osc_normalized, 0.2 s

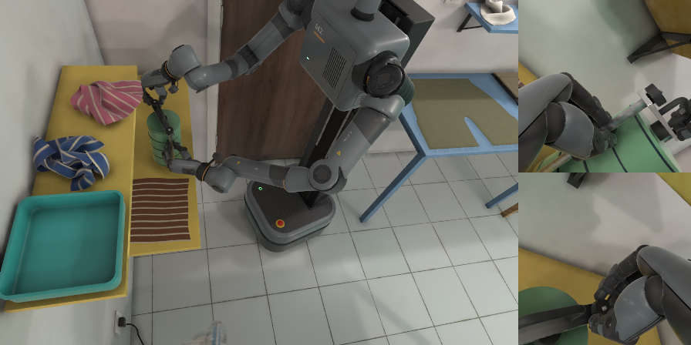R 627 -207 231, 4 -3 -100, 77 -63 5, 16, tips 17 29 123, 25 61 124, 6 62 124, -13 42 57. L 617 -77 148, 2 -100 1, -100 -2 0, 0, tips 17 -42 123, 24 -53 124, 6 -51 124, -13 -55 121. Base. Camera 768 619 1026, -36 -45 -82, -88 45 14

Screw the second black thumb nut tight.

[0.000, -0.005, 0.000, 0.004, -0.011, -0.215, 0.97, 0.000, 0.000, 0.000, 0.000, 0.000, 0.000, 0.000, 0.000, 0.000, 0.000, 0.000, 0.000, 0.000, 0.000, 0.000, 0.000, 0.000, 0.000, 1.00, 0.000, 0.000, 0.000, 0.000, 0.000, 0.000, 0.000, 0.000, 0.000, 0.000, 0.000, 0.000, 0.000, 0.000, 0.000]
